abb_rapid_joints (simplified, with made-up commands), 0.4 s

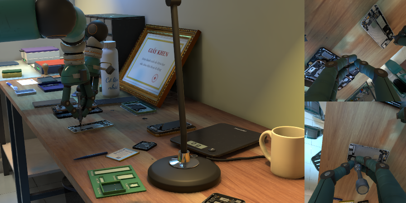R joints 113 51 -86 100 92 -78 53, 503 -79 57, 0 0 -100, 94 34 0, 3, tips 0 -9 145, 12 9 146, -12 13 145. L joints 107 35 -73 60 -77 93 -90, 562 49 56, -29 -12 -95, -70 -65 29, 0, tips 0 6 145, 12 -4 146, -12 -3 146. Torso joints 382. Base. Camera 172 -1256 391, 43 87 -25, 90 -45 -2
T_ROB_R: MoveAbsJ [112.6,50.9,-85.8,99.8,92.1,-78.2,53.3], v10, fine, tool0;
T_ROB_R: g_MoveTo 3.0;
T_ROB_R: Set_thumb [0.0,-9.2,144.9];
T_ROB_R: Set_index [11.5,8.8,145.8];
T_ROB_R: Set_middle [-11.5,13.0,145.3];
T_ROB_L: MoveAbsJ [106.7,35.0,-73.2,59.6,-77.2,92.7,-90.5], v10, fine, tool0;
T_ROB_L: g_MoveTo 0.0;
T_ROB_L: Set_thumb [0.0,5.7,145.1];
T_ROB_L: Set_index [11.5,-3.9,146.2];
T_ROB_L: Set_middle [-11.5,-3.2,146.3];
Set_torso [381.7];
Set_base [0.0,0.0,0.0];

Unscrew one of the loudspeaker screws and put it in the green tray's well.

T_ROB_R: MoveAbsJ [112.4,50.8,-85.8,99.7,92.1,-78.1,53.3], v10, fine, tool0;
T_ROB_R: g_MoveTo 0.0;
T_ROB_R: Set_thumb [0.0,11.5,133.9];
T_ROB_R: Set_index [11.5,-1.0,141.8];
T_ROB_R: Set_middle [-11.5,-9.0,135.3];
T_ROB_L: MoveAbsJ [106.7,35.0,-73.2,59.5,-77.2,92.7,-90.5], v10, fine, tool0;
T_ROB_L: Set_thumb [0.0,3.9,144.4];
T_ROB_L: Set_index [11.5,-2.4,145.4];
T_ROB_L: Set_middle [-11.5,-1.6,145.9];
Set_base [0.2,0.0,0.0];
